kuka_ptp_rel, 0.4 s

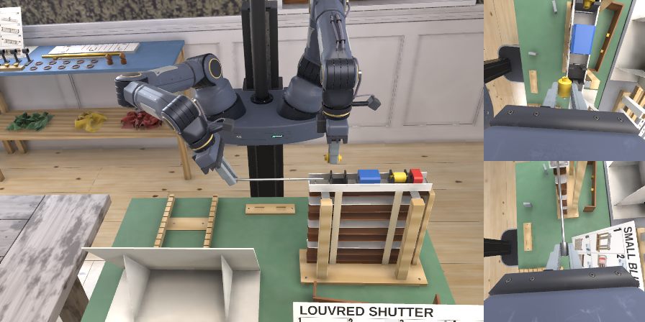R joints 23 68 76 66 121 -82 -50, 590 -59 328, 0 47 -88, 100 0 0, 15. L joints -25 40 -32 67 0 78 89, 563 204 377, -1 0 -100, 100 -1 -1, 25. Torso joints 584. Base. Camera 1456 75 1019, -80 -9 -59, -7 100 -7

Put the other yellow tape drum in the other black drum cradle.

R: PTP_REL {A1 0.08, A2 -0.07, A3 0.04, A4 0.18, A5 0.01, A6 0.05, A7 0.09}
R: GRIP(0.1)
L: PTP_REL {A1 3.42, A2 3.86, A3 0.63, A4 -4.81, A5 1.22, A6 0.29, A7 -1.68}
L: GRIP(0.0)
